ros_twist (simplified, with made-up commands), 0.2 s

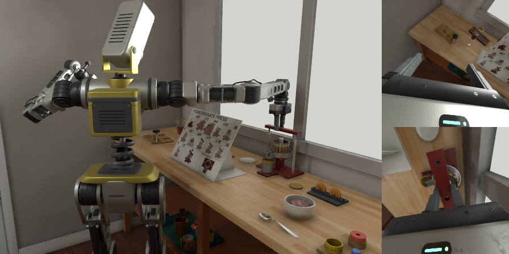R 281 -718 219, 0 0 -100, 55 -83 0, 27. L 516 215 379, 63 -44 -64, -58 -82 0, 110. Base. Camera -1170 -250 551, 98 -2 -22, -2 -100 0

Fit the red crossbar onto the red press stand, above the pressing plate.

right_twist: {linear: {x: 0.000, y: -0.002, z: -0.022}, angular: {x: 0.01, y: 0.00, z: -0.04}}
right_gripper: {position: 0.017}
left_twist: {linear: {x: 0.000, y: 0.000, z: 0.000}, angular: {x: 0.00, y: 0.00, z: 0.00}}
left_gripper: {position: 0.110}
cmd_vel: {linear: {x: 0.000, y: 0.000}, angular: {z: 0.00}}
